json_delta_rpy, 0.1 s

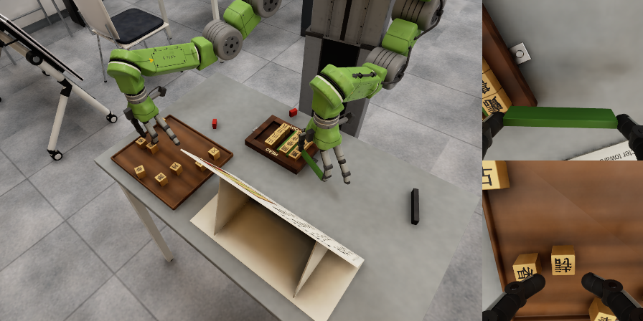R 555 -371 68, 0 0 -100, 17 99 0, 126, tips 18 -100 131, 18 104 128, -18 25 146, -18 -24 147. L 415 129 84, -1 1 -100, 55 84 0, 126, tips 18 99 131, 18 -103 128, -18 -60 147, -18 57 147. Base. Camera 986 284 782, -51 -38 -77, -53 85 -6

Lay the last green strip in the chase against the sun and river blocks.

{"left": {"position": {"x": -10.2, "y": -21.1, "z": -0.1}, "rotation": {"roll": 0.2, "pitch": 0.2, "yaw": -8.3}}}
